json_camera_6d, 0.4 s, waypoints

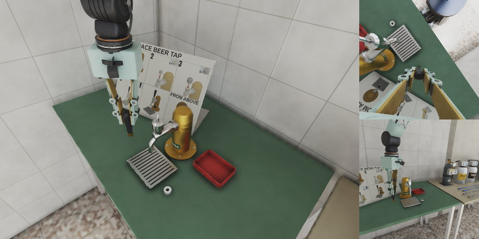R -176 -10 650, -5 76 65, -100 -7 1, 27. Camera 558, 4 -76 -65
{"arm": {"position": [-0.176, -0.010, 0.650], "rotation": [-0.049, 0.648, -0.760, -0.998, -0.066, 0.007], "gripper": 0.027}}

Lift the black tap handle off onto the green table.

{"arm": {"position": [-0.179, 0.017, 0.676], "rotation": [-0.314, 0.613, -0.725, -0.948, -0.246, 0.203], "gripper": 0.018}}
